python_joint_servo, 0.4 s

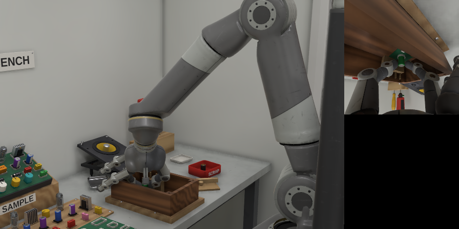R joints -21 9 -6 128 -60 41 1, 553 11 843, 40 -36 -84, 71 70 4, 16, tips 0 -21 175, 30 126 155, 0 18 177, -30 126 155. Torso joints 573. Base. Camera -342 869 1341, 66 -72 -23, -74 -68 1
arm.servo_j([-0.375, 0.158, -0.098, 2.227, -1.055, 0.723, 0.016])
arm.gripper.move(0.016)
arm.move_thumb(0.000, -0.021, 0.175)
arm.move_index(0.030, 0.126, 0.155)
arm.move_middle(0.000, 0.018, 0.177)
arm.move_ring(-0.030, 0.126, 0.155)
torso.move(0.573)
base.move(0.000, 0.000, 0.000)

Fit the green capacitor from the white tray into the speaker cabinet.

arm.servo_j([-0.364, 0.061, -0.082, 2.166, -0.971, 0.866, -0.185])
arm.gripper.move(0.017)
arm.move_thumb(0.000, -0.021, 0.174)
arm.move_middle(0.000, 0.019, 0.177)
